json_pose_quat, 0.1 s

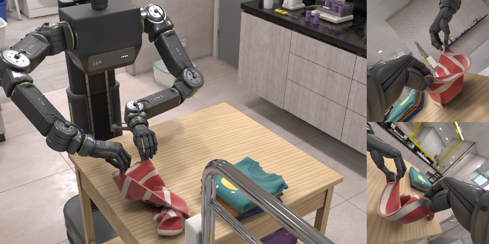R 637 -226 978, 16 34 -93, 45 81 37, 0, tips 13 35 103, 18 47 106, 4 48 104, -10 43 103, -24 45 92. L 574 -121 935, 66 -21 -72, -70 17 -70, 0, tips 15 -37 102, 18 -48 105, 3 -48 105, -11 -43 102, -23 -46 92. Base. Camera 1674 -685 1776, -73 47 -50, 55 84 -1
{"right": {"position": [0.637, -0.226, 0.978], "rotation": [0.034, 0.241, 0.952, 0.188], "gripper": 0.000, "thumb": [0.013, 0.035, 0.103], "index": [0.018, 0.047, 0.106], "middle": [0.004, 0.048, 0.104], "ring": [-0.010, 0.043, 0.103], "little": [-0.024, 0.045, 0.092]}, "left": {"position": [0.574, -0.121, 0.935], "rotation": [0.215, -0.563, 0.735, -0.310], "gripper": 0.000, "thumb": [0.015, -0.037, 0.102], "index": [0.018, -0.048, 0.105], "middle": [0.003, -0.048, 0.105], "ring": [-0.011, -0.043, 0.102], "little": [-0.023, -0.046, 0.092]}, "base": [0.000, 0.000, 0.000]}

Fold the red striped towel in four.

{"right": {"position": [0.621, -0.226, 0.996], "rotation": [-0.015, 0.283, 0.930, 0.234], "thumb": [0.015, 0.052, 0.096], "index": [0.017, 0.036, 0.101], "middle": [0.004, 0.045, 0.103], "little": [-0.023, 0.045, 0.092]}, "left": {"position": [0.568, -0.096, 0.960], "rotation": [0.196, -0.567, 0.739, -0.305], "thumb": [0.014, -0.050, 0.096], "index": [0.017, -0.039, 0.101], "middle": [0.004, -0.043, 0.103]}}
